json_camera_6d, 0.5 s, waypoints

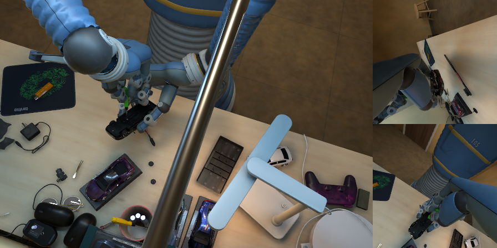R -167 -85 885, -6 57 82, 30 -77 56, 0, tips 27 63 197, 42 86 199, 11 89 199, -19 69 90. L -158 -17 994, -54 84 -1, 78 50 -38, 32, tips 26 -37 198, 27 -117 199, 11 -72 101, -19 -69 90. Camera 993, 6 -44 -90
{"right": {"position": [-0.167, -0.085, 0.885], "rotation": [-0.951, -0.279, 0.132, 0.304, -0.769, 0.562], "gripper": 0.000, "thumb": [0.027, 0.063, 0.197], "index": [0.042, 0.086, 0.199], "middle": [0.011, 0.089, 0.199], "ring": [-0.019, 0.069, 0.090]}, "left": {"position": [-0.158, -0.017, 0.994], "rotation": [0.315, 0.208, 0.926, 0.781, 0.497, -0.378], "gripper": 0.032, "thumb": [0.026, -0.037, 0.198], "index": [0.027, -0.117, 0.199], "middle": [0.011, -0.072, 0.101], "ring": [-0.019, -0.069, 0.090]}}

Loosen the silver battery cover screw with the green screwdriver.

{"right": {"position": [-0.166, -0.084, 0.887], "rotation": [-0.985, -0.169, 0.018, 0.147, -0.799, 0.583], "gripper": 0.000, "thumb": [0.028, 0.073, 0.194], "index": [0.041, 0.081, 0.197], "middle": [0.010, 0.084, 0.197], "ring": [-0.019, 0.069, 0.090]}, "left": {"position": [-0.158, -0.018, 0.994], "rotation": [0.314, 0.210, 0.926, 0.781, 0.498, -0.378], "gripper": 0.017, "thumb": [0.027, -0.064, 0.192], "index": [0.031, -0.089, 0.193], "middle": [0.011, -0.073, 0.101], "ring": [-0.019, -0.068, 0.090]}}
